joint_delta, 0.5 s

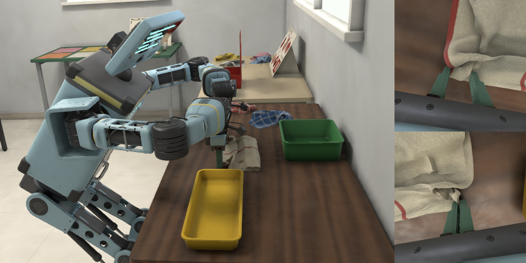R joints 129 29 -92 105 93 -89 75, 497 -99 13, 0 1 -100, 1 -100 -1, 2. L joints 133 32 -97 106 95 -86 73, 500 122 14, 0 1 -100, 0 -100 -1, 36. Torso joints 272. Base. Camera 609 -1431 645, -13 93 -35, 99 11 -6

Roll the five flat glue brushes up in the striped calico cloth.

R498500497499498500499501 L496489501494499503505484 B500500500
